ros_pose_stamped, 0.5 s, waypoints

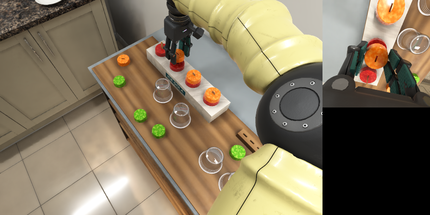R 866 -20 1014, 0 -1 -100, -87 49 0, 49. Camera 360 -203 1566, 44 23 -87, 41 -91 -3
pose: {position: {x: 0.8663, y: -0.0196, z: 1.0142}, orientation: {x: 0.504, y: -0.864, z: 0.002, w: 0.002}}
gripper: {position: 0.0486}

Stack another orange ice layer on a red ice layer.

pose: {position: {x: 0.8663, y: -0.0195, z: 1.0042}, orientation: {x: 0.504, y: -0.864, z: 0.002, w: 0.002}}
gripper: {position: 0.0423}
